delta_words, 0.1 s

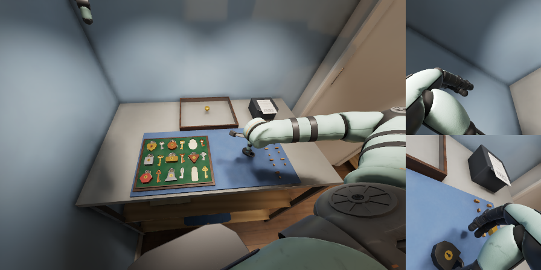R 220 499 380, 0 100 0, 56 0 83, 57, tips 13 4 105, 20 74 106, 6 74 105. L -194 48 320, -18 98 7, 47 15 -87, 81, tips 13 10 103, 18 -89 104, 3 -90 105. Base. Head -22 45. Camera 563, 2 76 66, 100 -3 0

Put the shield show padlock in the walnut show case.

R down 14 near 1 cw 1 close 8t500505500i500496500m500495500 L right 0 tipaway 0 B500500500
